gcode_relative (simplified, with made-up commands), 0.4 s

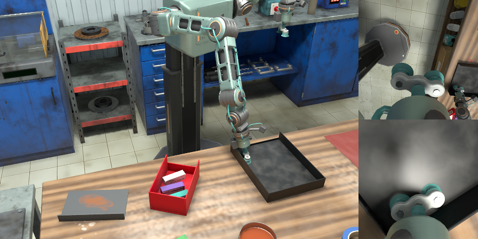R 647 -244 8, 29 7 -95, 81 -54 21, 0. L 427 158 372, 0 -1 -100, 91 -42 1, 40. Camera 1392 -1094 934, -68 48 -55, 59 81 -3

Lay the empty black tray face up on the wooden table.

T1 G91 G1 X0.1 Y-0.2 Z-5.1 A0.4 B-0.4 C-0.5 S0.0
